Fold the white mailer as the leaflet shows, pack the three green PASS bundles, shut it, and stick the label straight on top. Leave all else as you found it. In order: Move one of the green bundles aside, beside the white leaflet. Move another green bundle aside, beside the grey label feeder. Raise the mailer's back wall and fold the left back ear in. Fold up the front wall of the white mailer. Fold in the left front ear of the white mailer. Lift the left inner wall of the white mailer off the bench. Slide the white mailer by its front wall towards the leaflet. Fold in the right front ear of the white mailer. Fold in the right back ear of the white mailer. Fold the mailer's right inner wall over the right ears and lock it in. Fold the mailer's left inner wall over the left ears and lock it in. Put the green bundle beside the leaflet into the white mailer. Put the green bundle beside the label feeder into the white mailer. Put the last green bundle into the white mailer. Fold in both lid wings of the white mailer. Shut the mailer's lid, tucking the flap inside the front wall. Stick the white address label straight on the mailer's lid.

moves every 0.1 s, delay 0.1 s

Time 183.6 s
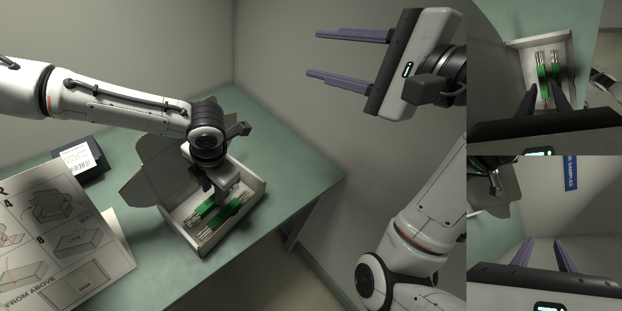C550 R537548350448526581511407536052e562599268 L488626325498599510572509431038e421532304 E502550

L507459477502502496504e489475494
L505460475502502496500e487478493
L505459475502503496500e488478492
L505460475502503496500e489477491
L505460475502502496504e489479491
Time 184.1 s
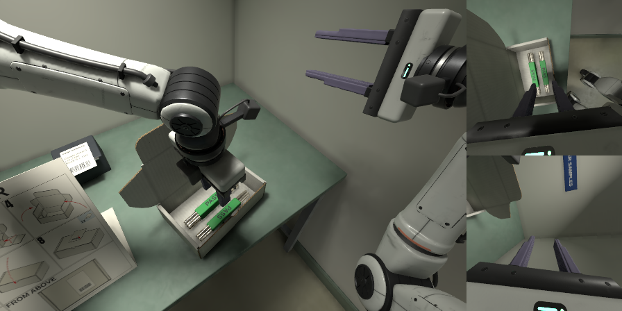C550 R537548350448526581511407536052e561600268 L492601310506599516569507428042e415516300 E502550

L505460474501502496500e490479490
L504463476501503496500e492480490
L503477486
hold
L500500500500500500500
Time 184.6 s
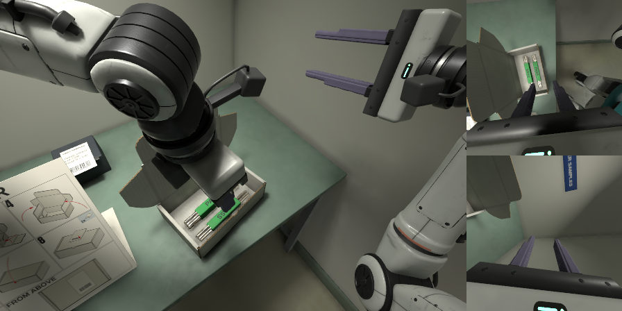C550 R537548350448526581511407536052e561600268 L494586301512598518567505426046e412509296 E502550

hold
L500500500
hold
B500500504
B500500511
